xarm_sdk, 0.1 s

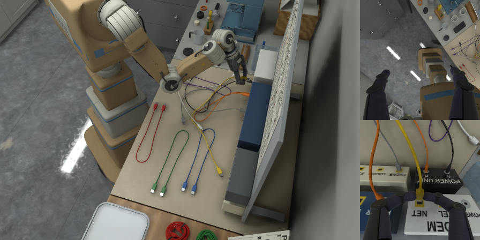R 434 -499 162, 30 -38 -87, 79 61 1, 10, tips 0 -14 129, 0 12 130. L 358 197 557, 0 0 -100, 0 -100 0, 126, tips 0 75 146, 0 -74 147. Base. Camera -298 -1099 1177, 31 48 -82, 82 -57 -3
right.set_servo_cartesian([434.4, -499.5, 161.9, 179.6, 29.2, 127.3])
right.set_gripper_position(66)
right.move_thumb(0.0, -14.3, 129.2)
right.move_index(0.0, 12.1, 129.7)
left.set_servo_cartesian([358.2, 197.4, 556.6, -179.9, 0.2, 0.0])
left.set_gripper_position(850)
left.move_thumb(0.0, 74.5, 146.0)
left.move_index(0.0, -74.1, 146.5)
base.move(0.0, 0.0, 0.0)

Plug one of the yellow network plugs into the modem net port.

right.set_servo_cartesian([441.6, -504.9, 160.1, 179.1, 30.8, 128.0])
right.set_gripper_position(0)
right.move_thumb(0.0, -7.0, 125.0)
right.move_index(0.0, 1.2, 123.6)
left.set_servo_cartesian([358.1, 197.6, 556.6, -180.0, 0.1, 0.0])
